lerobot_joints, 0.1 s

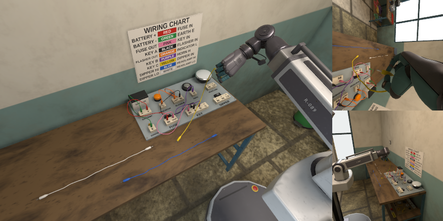R joints 2 104 26 54 -97 -134, 570 142 364, 53 40 -75, -61 79 -1, 0, tips 17 37 104, 22 57 104, 7 32 70, -8 29 64, -17 31 56. Torso joints 702. Base. Camera 97 568 841, 61 -23 -76, -38 -92 -3
{"j1.pos": 2.4, "j2.pos": 104.0, "j3.pos": 26.2, "j4.pos": 53.6, "j5.pos": -97.0, "j6.pos": -134.0, "grip.pos": 0, "thumb_x.pos": 16.9, "thumb_y.pos": 37.3, "thumb_z.pos": 104.0, "index_x.pos": 21.6, "index_y.pos": 57.0, "index_z.pos": 103.6, "middle_x.pos": 7.0, "middle_y.pos": 32.3, "middle_z.pos": 69.6, "ring_x.pos": -7.7, "ring_y.pos": 29.2, "ring_z.pos": 64.1, "little_x.pos": -16.8, "little_y.pos": 31.1, "little_z.pos": 56.2, "t1.pos": 702.4, "forward.pos": 0.0, "left.pos": 0.0, "turn_left.pos": 0.0}

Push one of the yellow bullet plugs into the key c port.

{"j1.pos": 5.1, "j2.pos": 106.3, "j3.pos": 21.9, "j4.pos": 56.4, "j5.pos": -96.8, "j6.pos": -134.2, "grip.pos": 0, "thumb_x.pos": 20.6, "thumb_y.pos": 47.3, "thumb_z.pos": 97.9, "index_x.pos": 21.3, "index_y.pos": 47.1, "index_z.pos": 96.9, "middle_x.pos": 7.0, "middle_y.pos": 32.3, "middle_z.pos": 69.7, "ring_x.pos": -8.2, "ring_y.pos": 29.2, "ring_z.pos": 63.5, "little_x.pos": -15.9, "little_y.pos": 31.1, "little_z.pos": 57.2, "t1.pos": 702.4, "forward.pos": 0.0, "left.pos": 0.1, "turn_left.pos": 0.0}
